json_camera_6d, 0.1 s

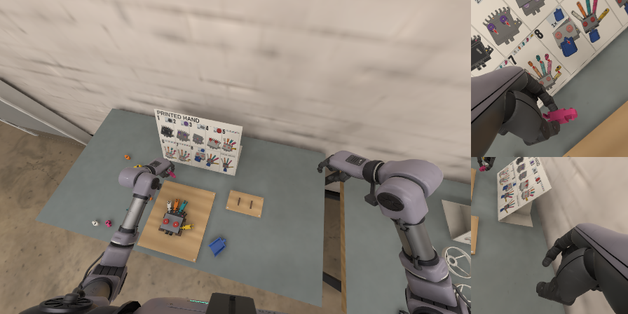R 329 60 566, 0 39 92, -62 -72 31, 13, tips 15 27 124, 22 66 125, 5 44 74, -11 40 66, -27 38 59. L -339 79 810, -3 42 91, -38 83 -40, 3, tips 14 -33 124, 22 -60 125, 5 -44 68, -11 -40 60, -27 -38 55. Base. Camera 843, 0 -39 -92
{"right": {"position": [0.329, 0.060, 0.566], "rotation": [-0.783, 0.572, -0.244, -0.622, -0.719, 0.310], "gripper": 0.013, "thumb": [0.015, 0.027, 0.124], "index": [0.022, 0.066, 0.125], "middle": [0.005, 0.044, 0.074], "ring": [-0.011, 0.040, 0.066], "little": [-0.027, 0.038, 0.059]}, "left": {"position": [-0.339, 0.079, 0.810], "rotation": [0.925, 0.357, -0.130, -0.378, 0.834, -0.401], "gripper": 0.003, "thumb": [0.014, -0.033, 0.124], "index": [0.022, -0.060, 0.125], "middle": [0.005, -0.044, 0.068], "ring": [-0.011, -0.040, 0.060], "little": [-0.027, -0.038, 0.055]}, "base": [0.000, 0.000, 0.000]}

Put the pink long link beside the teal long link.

{"right": {"position": [0.329, 0.060, 0.566], "rotation": [-0.783, 0.573, -0.243, -0.622, -0.719, 0.310], "gripper": 0.014, "thumb": [0.015, 0.027, 0.124], "index": [0.022, 0.066, 0.125], "middle": [0.005, 0.044, 0.074], "ring": [-0.011, 0.040, 0.066], "little": [-0.027, 0.037, 0.059]}, "left": {"position": [-0.314, 0.115, 0.792], "rotation": [0.721, 0.647, -0.248, -0.687, 0.620, -0.379], "gripper": 0.000, "thumb": [0.017, -0.047, 0.120], "index": [0.021, -0.047, 0.120], "middle": [0.005, -0.044, 0.065], "ring": [-0.011, -0.041, 0.059], "little": [-0.027, -0.039, 0.053]}, "base": [0.000, 0.000, 0.000]}
